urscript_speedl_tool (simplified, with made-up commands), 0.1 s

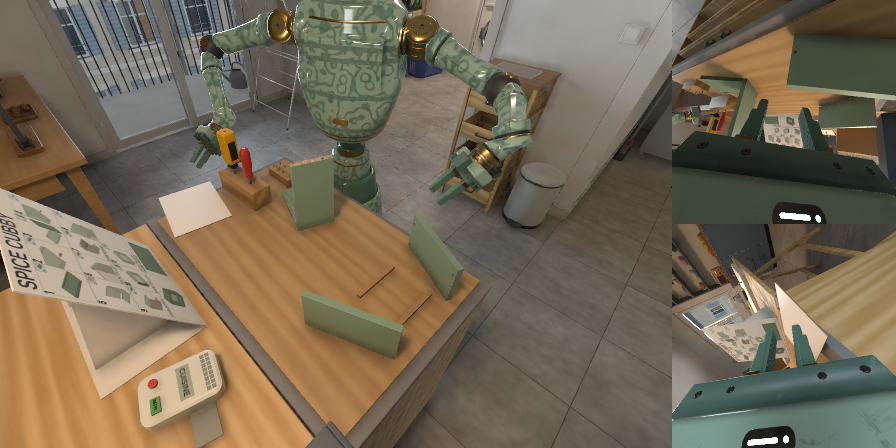R -501 625 994, -37 40 -84, 29 91 31, 24. L 259 511 658, -68 73 -8, 11 -1 -99, 44. Base. Camera 704, 0 68 73, 100 1 0

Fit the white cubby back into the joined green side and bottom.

right: speedl(in_tool([0.019, 0.104, 0.033, 0.79, -0.63, -0.36]), a=5)
right: rq_move(200)
left: speedl(in_tool([0.000, 0.000, 0.000, 0.00, 0.00, 0.00]), a=5)
left: rq_move(153)
set_base([0.000, 0.000, 0.00])
